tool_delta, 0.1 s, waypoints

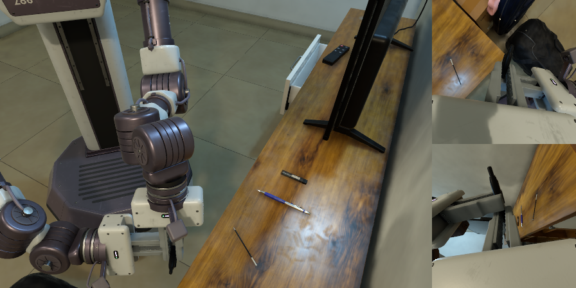R -66 536 283, 100 0 4, 1 94 -34, 8. L -76 536 253, 1 94 -33, -100 0 -4, 11. Camera 664, 0 70 71, 100 0 0

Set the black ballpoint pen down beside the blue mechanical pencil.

R499500501500500499522 L500501499500500500495
